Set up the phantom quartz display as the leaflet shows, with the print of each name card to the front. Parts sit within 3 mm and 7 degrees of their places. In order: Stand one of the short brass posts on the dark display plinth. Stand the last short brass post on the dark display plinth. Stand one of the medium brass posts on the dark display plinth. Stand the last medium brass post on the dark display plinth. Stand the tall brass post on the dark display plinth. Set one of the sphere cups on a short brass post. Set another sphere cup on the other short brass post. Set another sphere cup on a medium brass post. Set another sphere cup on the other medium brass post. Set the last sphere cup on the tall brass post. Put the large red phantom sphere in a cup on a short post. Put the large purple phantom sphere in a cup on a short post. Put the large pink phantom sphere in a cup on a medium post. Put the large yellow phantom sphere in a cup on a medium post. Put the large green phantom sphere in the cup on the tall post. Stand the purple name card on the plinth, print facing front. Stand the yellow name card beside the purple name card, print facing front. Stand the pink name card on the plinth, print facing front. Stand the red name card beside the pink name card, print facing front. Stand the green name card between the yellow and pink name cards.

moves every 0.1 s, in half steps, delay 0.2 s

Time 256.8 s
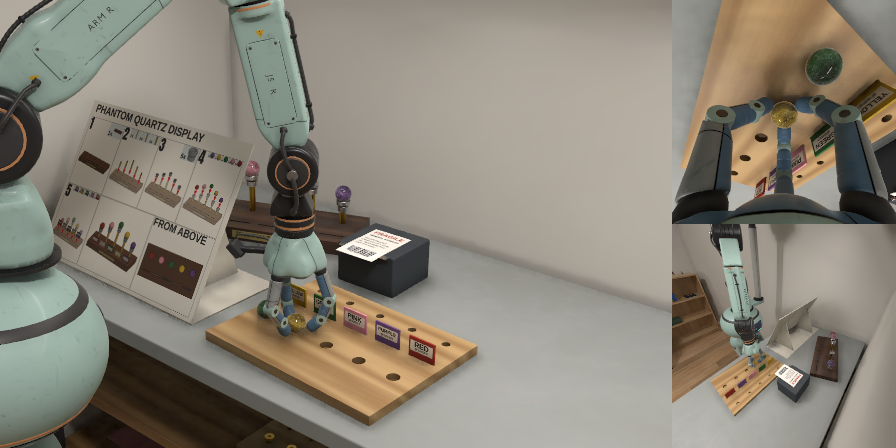C522 R487660553500600500563500578031t500477647i520512646m479512646e461515549

R502476501t500516492i480489489m520489489
R505456509t500514494i482490490m518490491
R508438520500498500500t500513494
R519436540500496500500m517490491
R531444566500494500500i483490491
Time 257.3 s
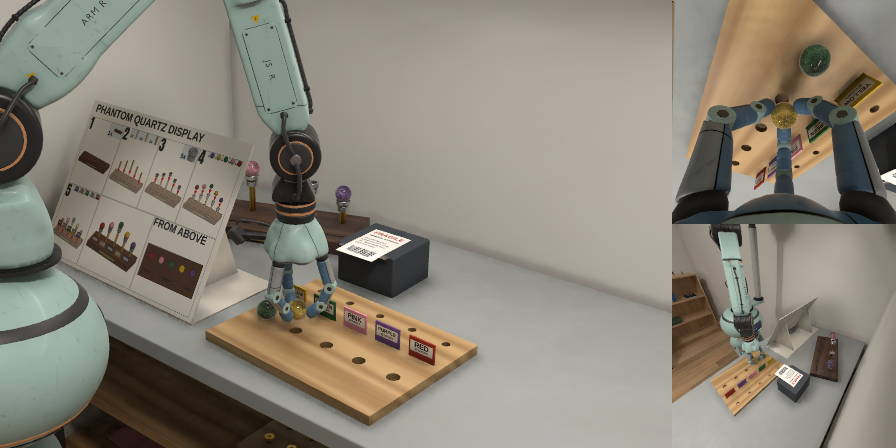C522 R488653554500600500562500578026t500479646i518510646m481511645e457512548

R537458584500492500500
R540474592500490500500t500512495m517491492
R542482598500490500500
R540486597500490500500i484491492m516491492
R537486599500490500500
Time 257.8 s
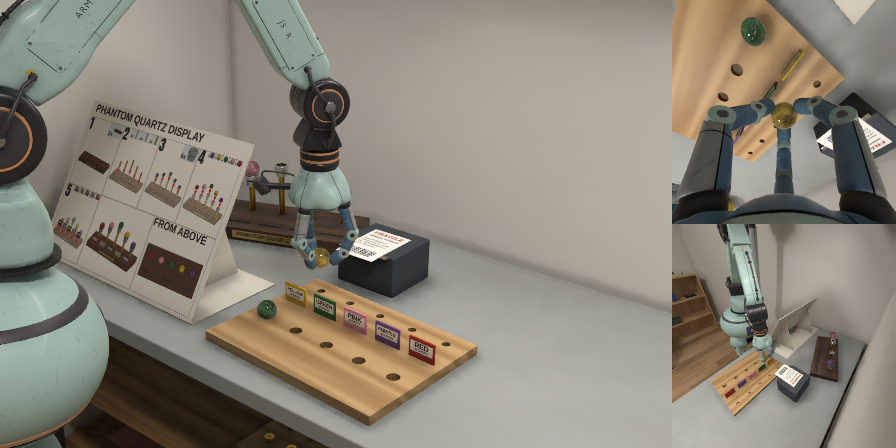C522 R497641574500600500557500582026t500479646i518510646m481511646e451508553

R531486599502490501500
R520486602502488501500
R511486603503488499500
R503484606501490498500t500511495i485491492m515491493
R492484605501490498500
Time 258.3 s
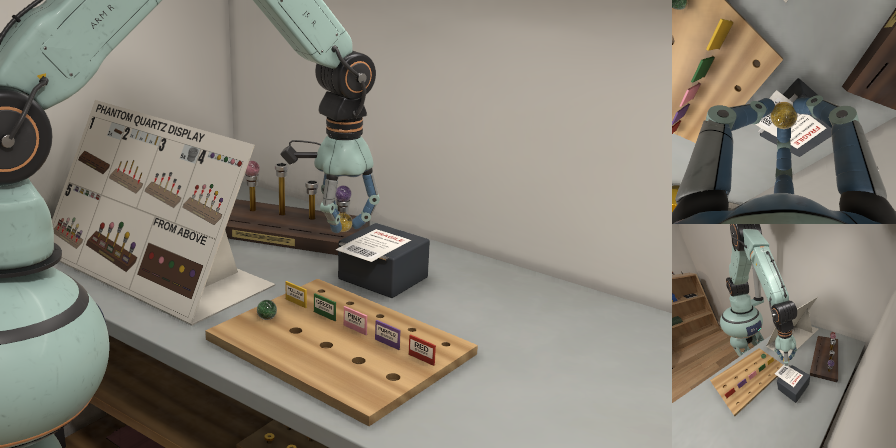C522 R506637602499600499548501588026t500479646i518510646m481511646e453516564

R483486605503490499500
R476486602502490501500
R468484600502490501500
R464486598500490500500
R463488596500492500500
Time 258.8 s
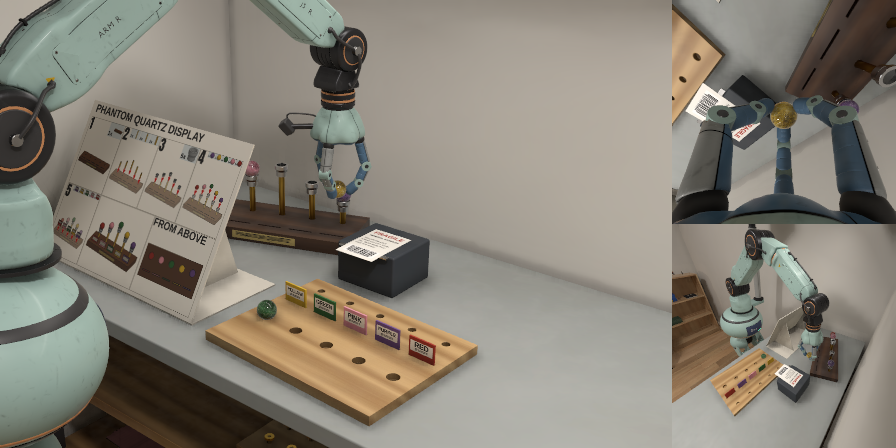C522 R502632630500600500539501592026t500479646i518510646m481511646e451525577

R462488595503494499500
R467494584503494499500
R473502567
R483514545
R492524521
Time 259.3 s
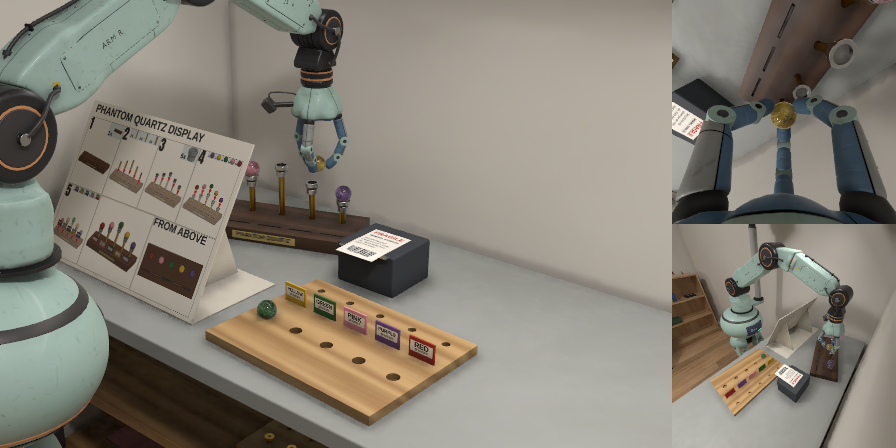C522 R493630655500600500533500594026t500479646i518510646m481511646e446535589

R497524505
R500512500
hold
R500500500
hold
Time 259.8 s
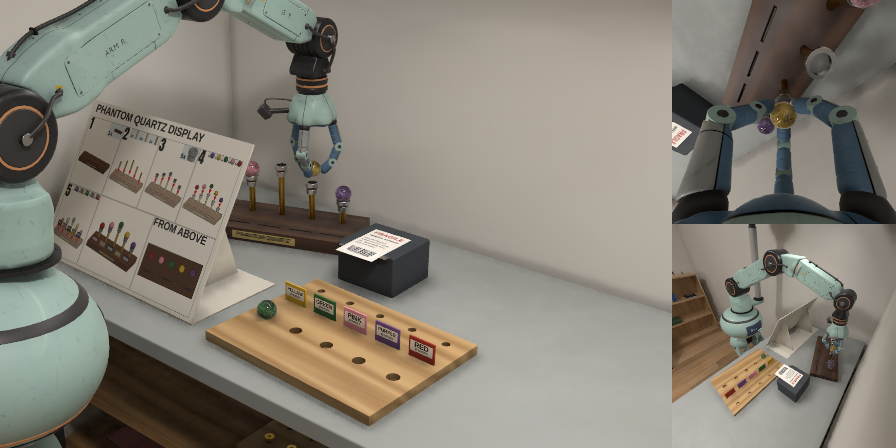C522 R491634660500600500533500594026t500479646i518510646m481511646e445541593

hold
R500506500
R499512502
R499514502
R500512500
R500510500
R500508500i485492493
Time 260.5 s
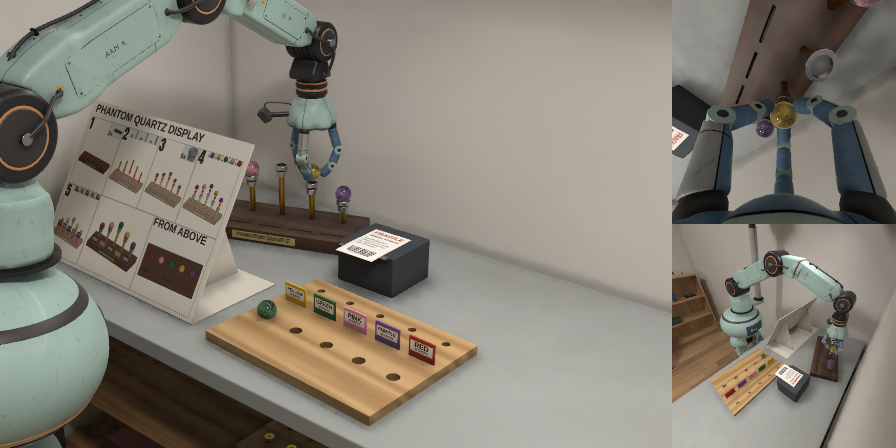C522 R491636660500600500533500594026t500479646i518510646m481511646e445543593

hold
hold
Rt500508497i489494495m511493495
Rt500503499i496498499m504498499
Rt500499500i501500500m499501500
Rt500497500i503502500m497502500
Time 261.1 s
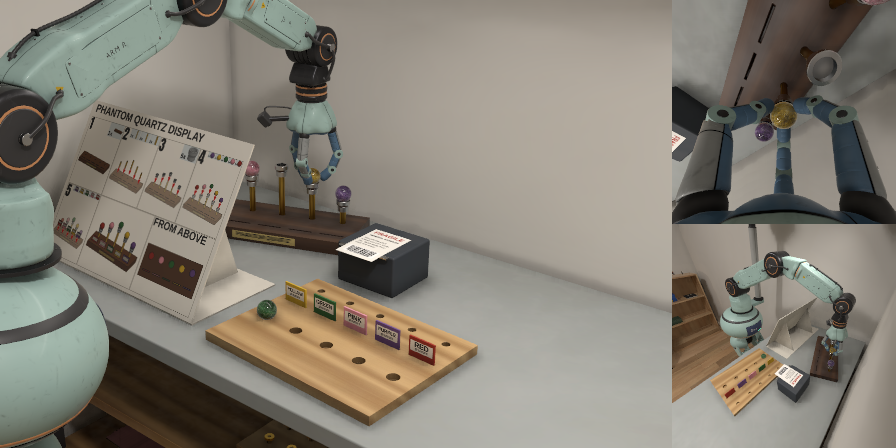C522 R491638660500600500533500594027t500479646i519510646m481511646e446543593

Rt500495500i504502500m496502500
Rt500491500i508505500m492504500
Rt500493500m494503500
Ri504503500
Rm499501500
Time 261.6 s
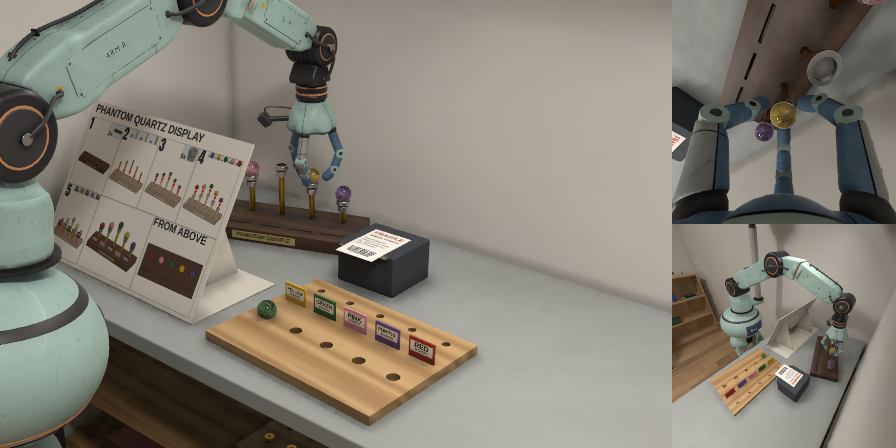C522 R491638660500600500533500594042t500471646i525514646m475514646e446543593

hold
R500498500
R500494500
R500490500
R500472500
R501454498
R504452486
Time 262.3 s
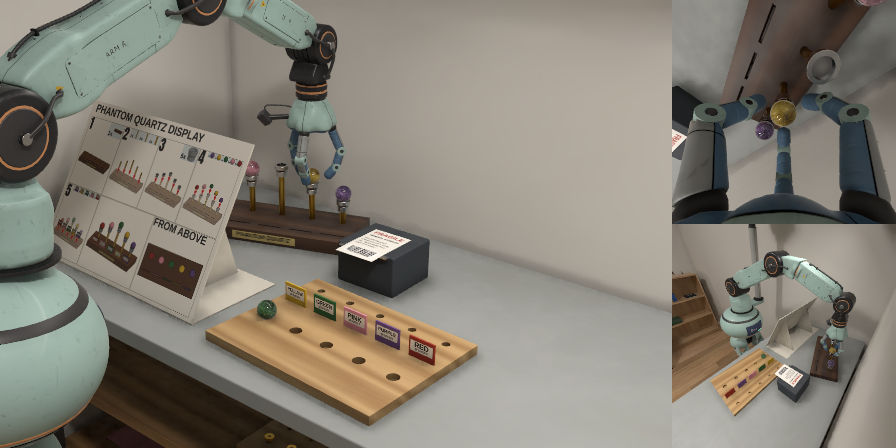C522 R491637660500600500533500594047t500468646i527515646m473516646e446543593

R512458470
R520476443
R526492422
R531506406
R534514401
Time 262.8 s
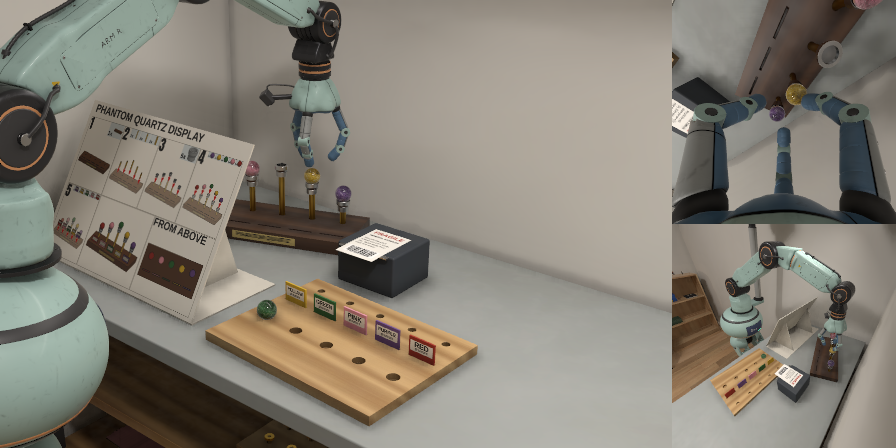C522 R493626653500600500533500594047t500468646i527515646m473516646e445533588

R535520399
R535520399
R534520401
R532518400
R528520396
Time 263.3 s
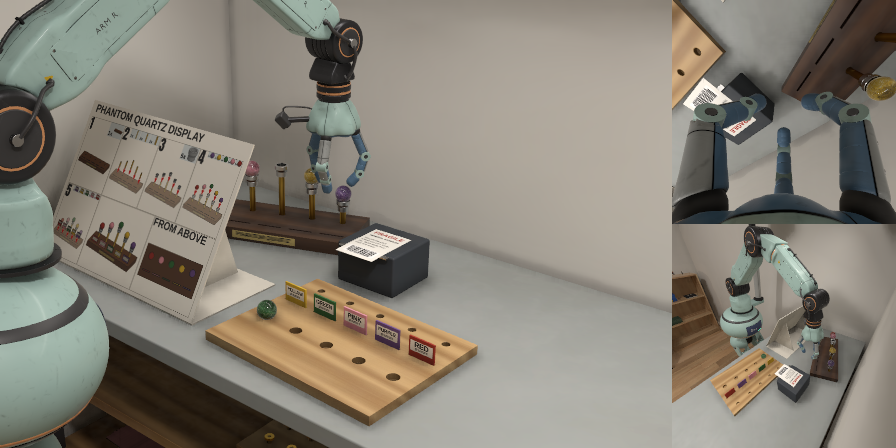C522 R502630626500600501533499594047t500468646i527515646m473516646e449522575

R522520398498498499500
R510522396
R494522397
R471520402
R452520411
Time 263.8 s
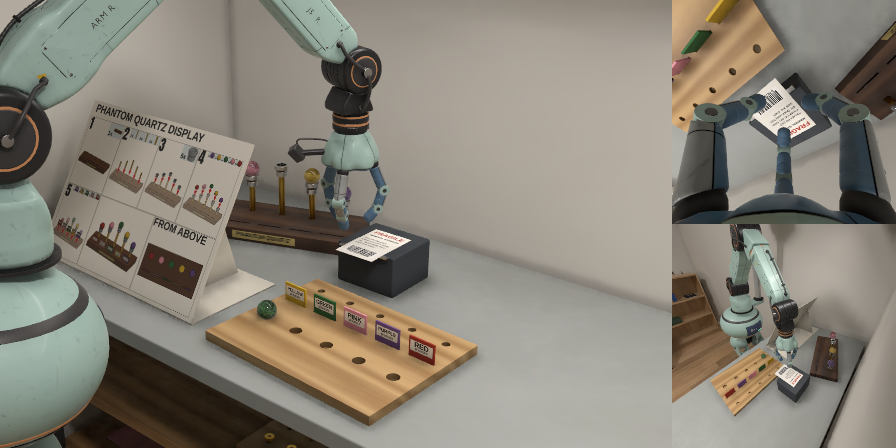C522 R508636597500600501532499595047t500468646i527515646m473516646e453516563

R435518423
R421516434
R413516441
R413518445499500502500
R428518457
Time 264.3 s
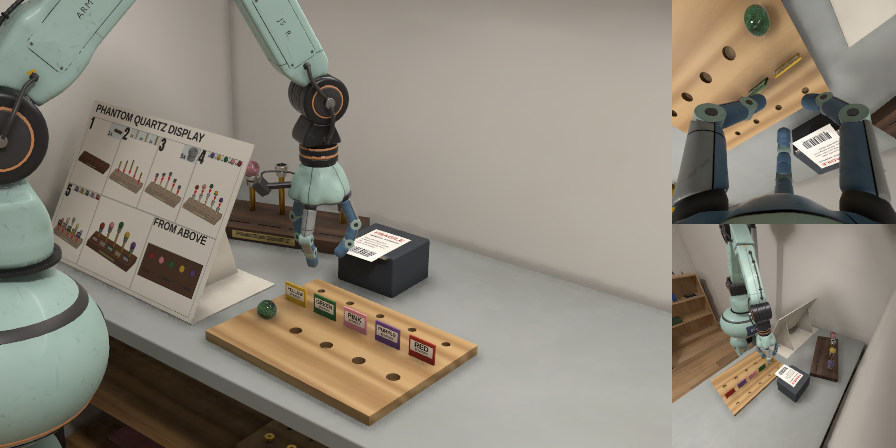C522 R493641574501600501532499595047t500468646i527515646m473516646e449507554

R443522466
R467528480
R486534491
R498522499
hold
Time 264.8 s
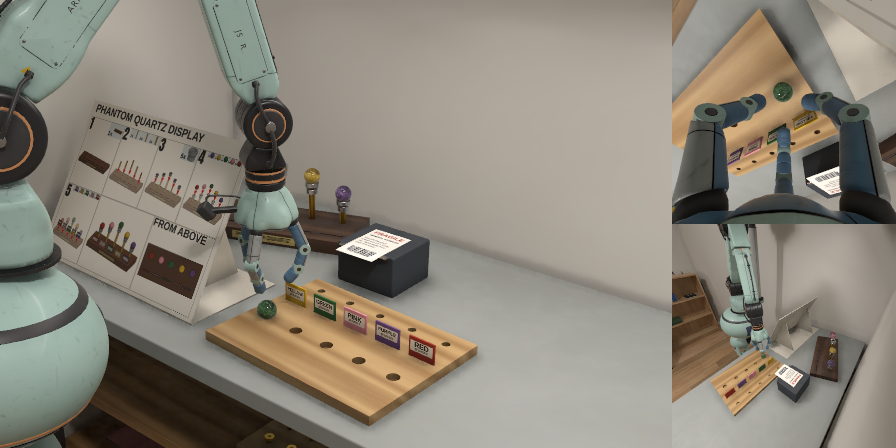C522 R476647563500600500532500595047t500468646i527515646m473516646e447504552

R500500500
hold
hold
R500514500
R498528499
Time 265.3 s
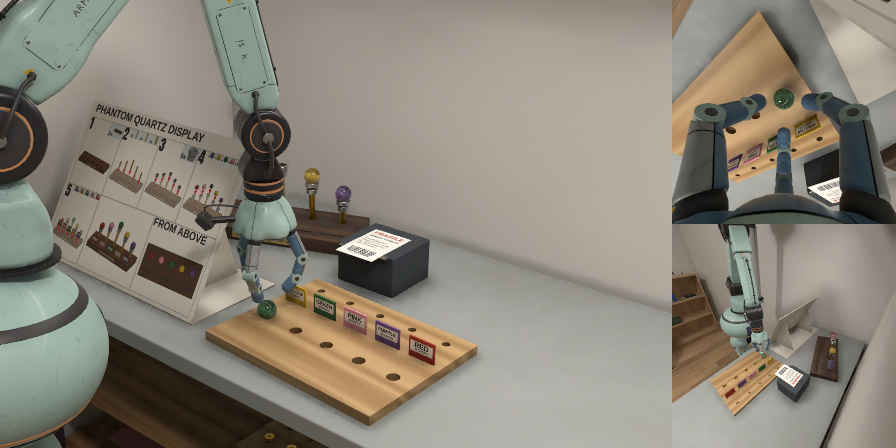C522 R475650563500600500532500595047t500468646i527515646m473516646e449506554

R498532499
R500530500
R500528500
R500522500
R500512500
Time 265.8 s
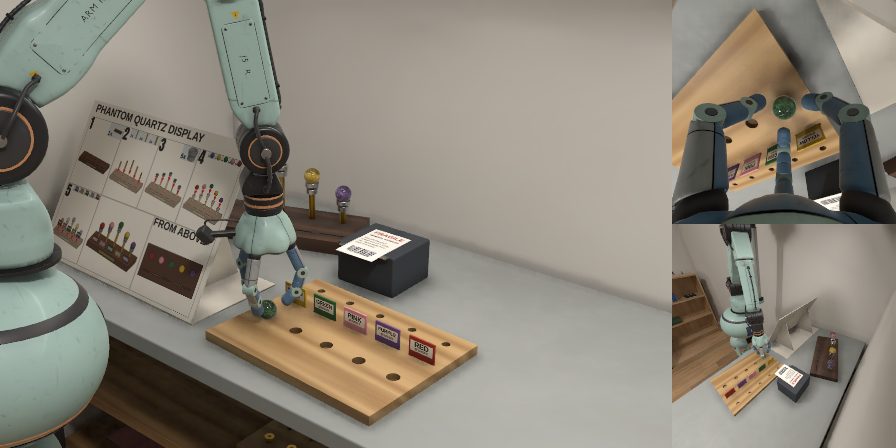C522 R475657563500600500532500595047t500468646i527515646m473516646e453511556

hold
hold
Rt500505500i495498500m505498500
Rt500503499i497498499m503498499
Rt500513496i484491494m516491494
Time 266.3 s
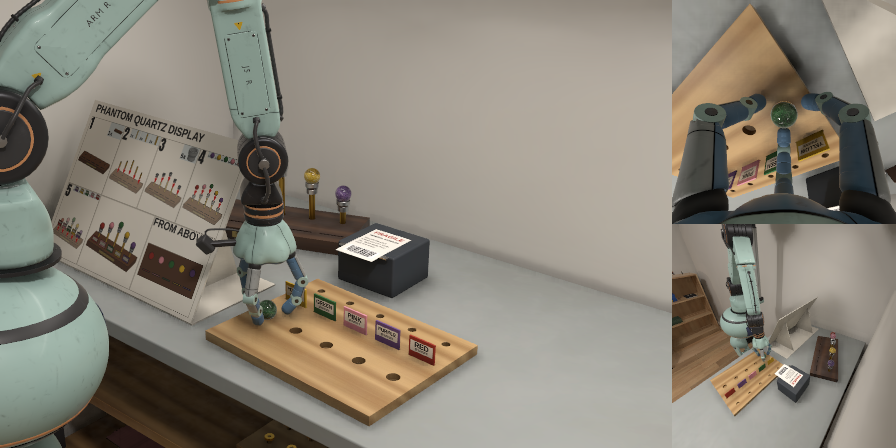C522 R475660563500600500532500595047t500469646i527515646m473516646e455514557

Rt500504500i497498500m503498500
Rt500501502i499500502m501500502
Rt500502500i495497499m505497499
Rt500518492i477487487m523487487
Rt500529484i466480475m534480475
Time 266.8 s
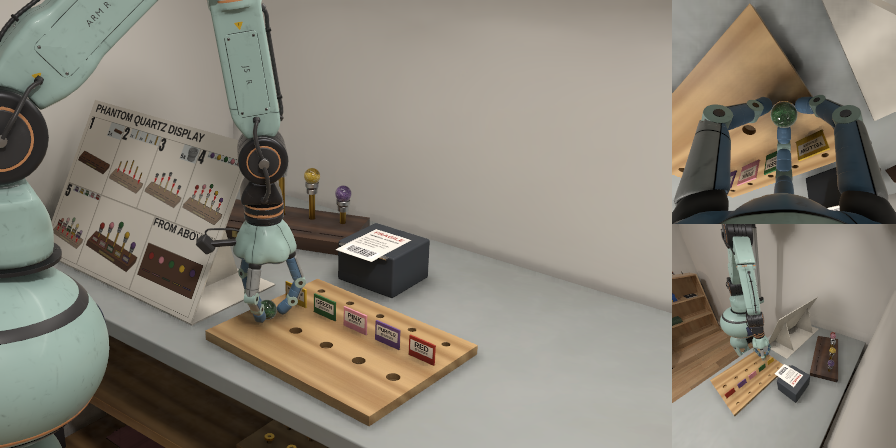C522 R475660563500600500532500595032t500476646i521512646m479512646e455514557

R500498500t500527485
R500484500t500525486i469483478m531483478
R504468502t500523487i471484480m529483480
R511448510t500522488i472484481m528484481
R522436519m528484482
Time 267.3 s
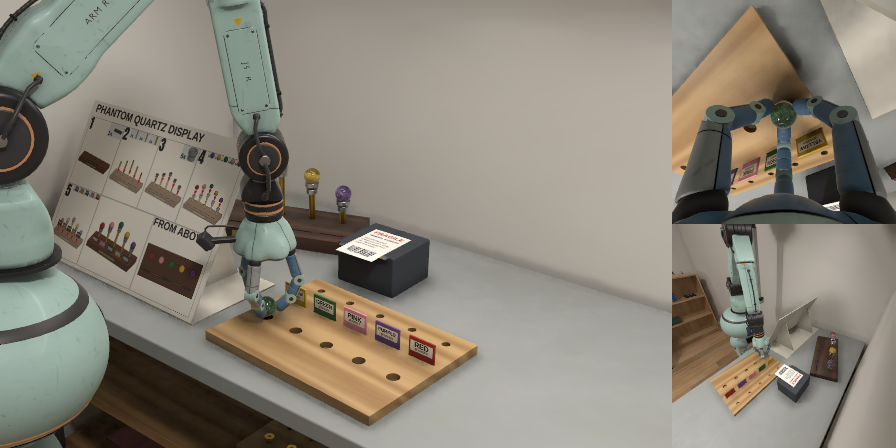C522 R475658563500600500532500595025t500479645i518510645m482510645e454513556

R539438534t500521489i473485482
R556450549m527484482
R570466562
R575480567m527485482
R571484574i473485483
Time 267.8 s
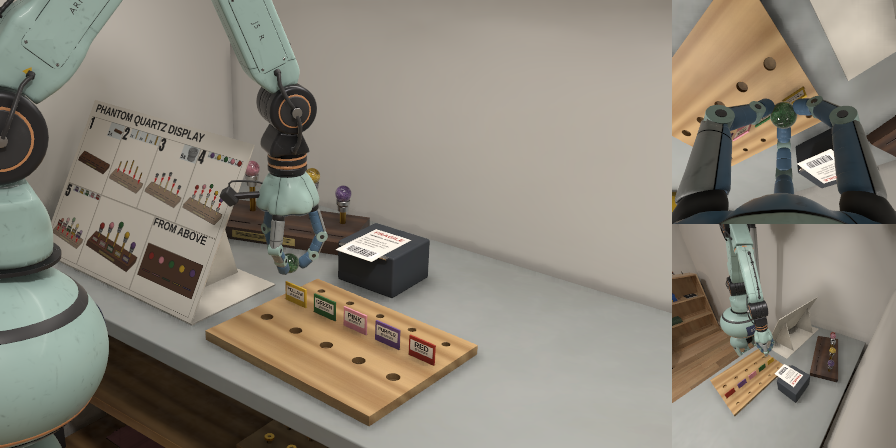C522 R486642572500600500532500595025t500479645i518510645m482510645e446505554

R561482580
R545480588
R525480596
R506480598
R490478599
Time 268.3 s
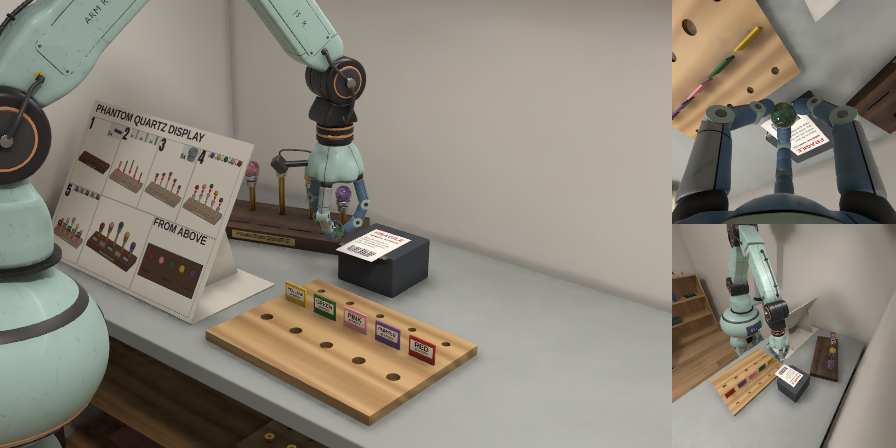C522 R502637594499600500532501595025t500479645i518510645m482511645e451512561

R476478597
R465478596t500520490i474486483m526485483
R460480594
R456480592
R454480591
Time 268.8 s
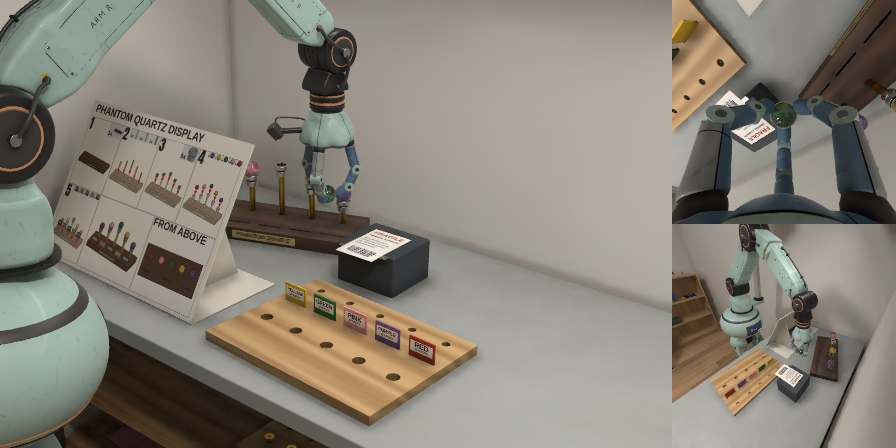C522 R497631621500600500532500595025t500479645i518510645m482511645e448517572

R455480589
R455480589
R455480589
R456484588
R460488580
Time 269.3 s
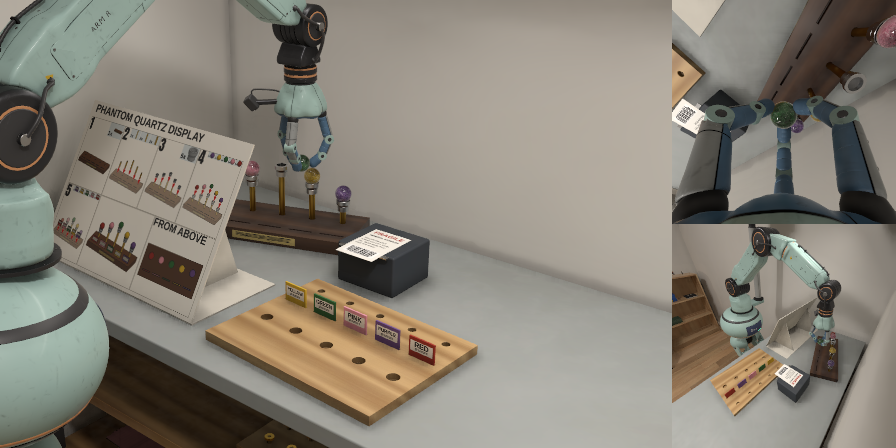C522 R485625646500600500532500595025t500479645i518510645m482511645e441522583

R466494568
R476502551
R487516527
R495528511
R499520502
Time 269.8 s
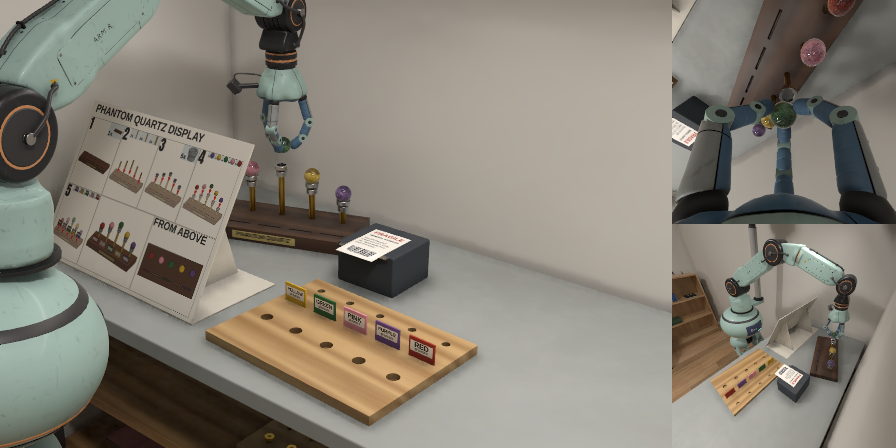C522 R476624664500600500532500595025t500479645i518510645m482511645e437532593

hold
hold
hold
hold
R500506500
R500512500
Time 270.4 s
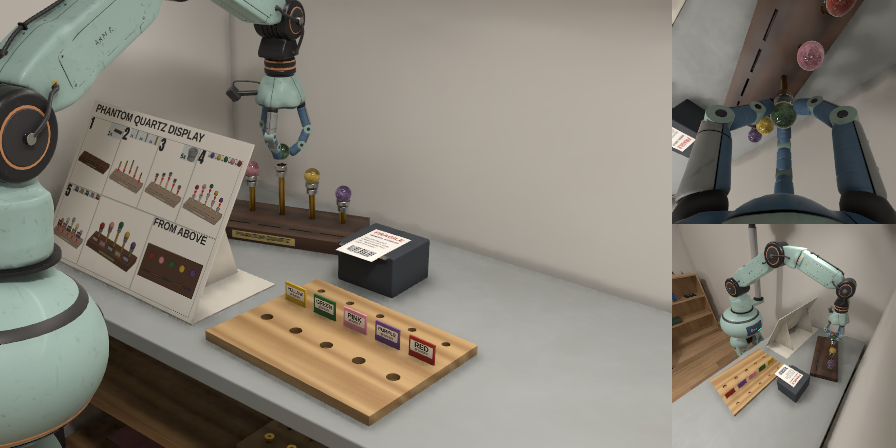C522 R476627665500600500532500595025t500479645i518510645m482511645e437534594

R500512500
R500510500
R500510500
R500510500
hold
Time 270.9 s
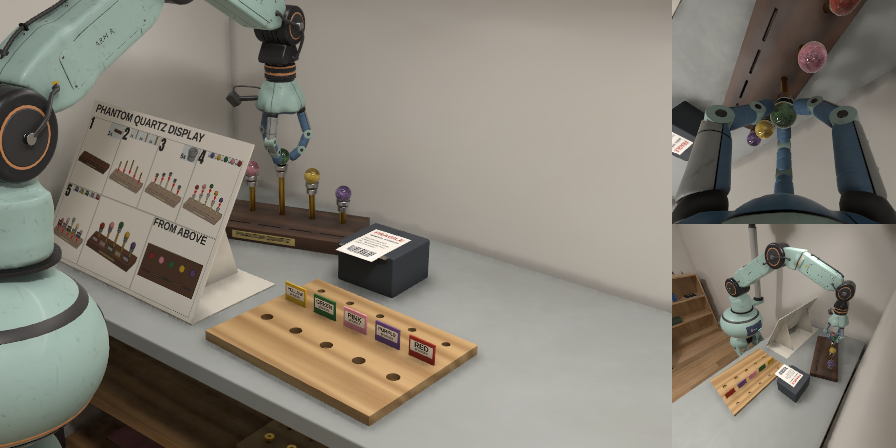C522 R476630665500600500532500595025t500479645i518510645m482511645e438535594

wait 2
Rt500510496i486493493m514492493
Rt500499500i499500500m501500500
Rt500498500i502501500m498501500
Rt500497500i503502500m497502500
hold
